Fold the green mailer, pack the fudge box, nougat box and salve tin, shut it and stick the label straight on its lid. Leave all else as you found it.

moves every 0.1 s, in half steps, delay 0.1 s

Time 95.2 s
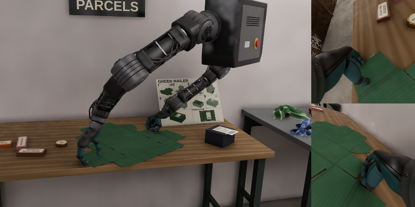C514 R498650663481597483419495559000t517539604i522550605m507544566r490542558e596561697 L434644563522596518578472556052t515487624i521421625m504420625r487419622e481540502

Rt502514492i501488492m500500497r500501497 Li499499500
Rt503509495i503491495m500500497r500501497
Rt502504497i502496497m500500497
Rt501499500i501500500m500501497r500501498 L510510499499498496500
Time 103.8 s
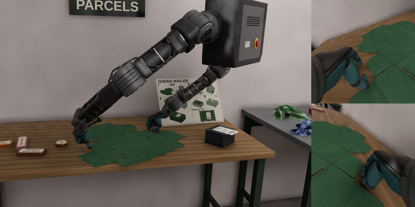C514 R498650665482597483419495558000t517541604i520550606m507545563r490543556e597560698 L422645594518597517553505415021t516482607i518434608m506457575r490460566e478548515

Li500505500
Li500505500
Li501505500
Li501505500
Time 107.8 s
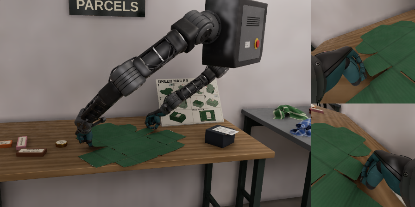C514 R496647663482597484420495559000t517540605i519550607m507546560r490544554e595559698 L425646596517597517554505416000t518460605i520450607m507455561r490456554e477547515

R469460464t501499501m500498506r500498504 L540472531i499498501m500501504r500501503
R462462456i500502501m500499506r500498505 L544472538t500501501m500502506r500502505e480464496
R455470446 L553478546i500497502m500501505r500502504
R448484439t501499502m500500503e444504472 L559490550r500501503
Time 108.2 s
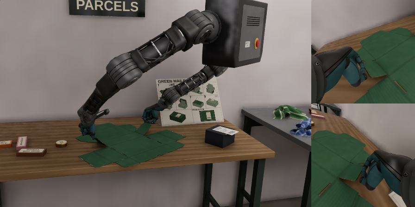C514 R491636660481597484420494559000t517539602i520549604m507544566r490542558e593557700 L429637601517597518554506416000t518462602i520451605m507456565r490458557e474540512

R451504440t500500503r500500501 L563504551m500500502
R458524449t500499503 L563518551r500500501
R467540458 L565534550m500500501r500500501
R473548465i499503503r500499501 L564546542i499496503
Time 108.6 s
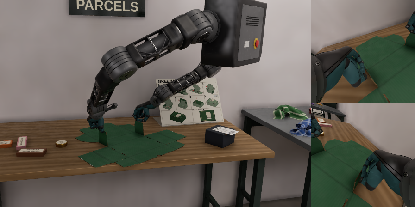C514 R479632648479596482419493558000t517539602i521550604m507544568r490542560e583558694 L438632611517597519553507416000t518462602i521451603m507456567r490458560e471535513

R480550471 L555556532t499501503
R468526466t501506498i501495498e463504458 L534532533t501495498i501504498m500500501
R469526477t502514493i503488492 L518528522t502486493i503512492m500501500
R480528484t503519488i504483487m500500498r500501498 L518528515t503481488i504517487m500500498r500500498
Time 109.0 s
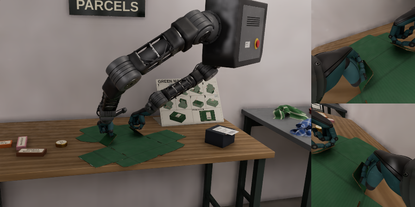C514 R473641642482597483419495558000t517539604i521551606m507544568r490541560e575562684 L447641618518597517553505415000t518461604i521449606m507456568r490458560e473543518

R492528490t503516491i503486490m500500497r500501497 L516528511t502485491i503513491m500500497r500499497
R496522493t502510494i503491494 L508524506t502490494i503509494m500500497
R503496501t502505497i502495497m500500497r500501497 L497496499t501495497i502505497m500500497r500499497
R512464511t501500499i501499499m500500497 L485462488t501500500i501500500m500500497
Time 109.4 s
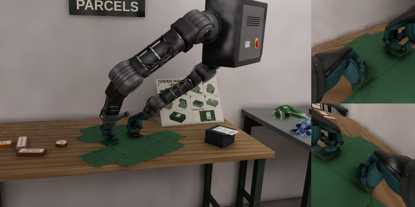C514 R472645640482597483419495558000t517541604i520550606m507544565r490542558e572563678 L450646620518597517553505415000t517459604i520450606m507456565r490457557e475547521

R522438522t500497501i500502501r500501498 L474438479t500503501i500498501m500500497r500499498
R530428528m500501500r500501500e530474564 L468428473i498497501m500499500r500500501
R535424535m500500503r500499502e533468567 L465426465m500500503r500501502
R538426538t501505497i501495497m500500504r500499504e538468563 L462424462t501495497i501505497m500500504r500502504
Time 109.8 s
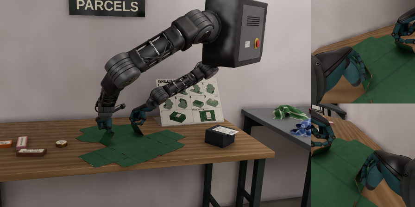C514 R477632644481597483419494558000t517538605i520552607m507545563r490543556e577560688 L444633615518597517553505416000t517462605i520448607m507456563r490457556e473540515

R530446528t502514492i502488491 L472446471t502486493i502513492
Rt503519488i503483487m499500500r500500501 L487476487t503481488i503517487m500499500r500500501
Rt503515491i502487491m500500497r500501497 Lt502485491i502513491m500500497r500499497
Rt502510494i502491494r500501497 Lt503490494i503510493m500500497r500499497
